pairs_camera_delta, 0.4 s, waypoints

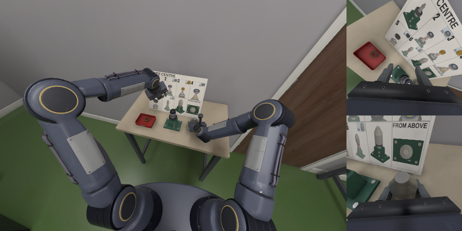R 147 50 849, -10 -25 96, 99 -9 8, 55. L -81 -112 715, 9 21 97, 87 -49 2, 60. Base. Head 7 48. Camera 692, 0 -66 -75

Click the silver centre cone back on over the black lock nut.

R: position x=+0 y=+0 z=+0 rotation rx=-0.1 ry=+0.0 rz=+0.0 grip=-10 | L: position x=-53 y=-32 z=+2 rotation rx=+16.8 ry=+2.4 rz=-2.2 | base forward=+0 left=+0 turn_left=+0.0
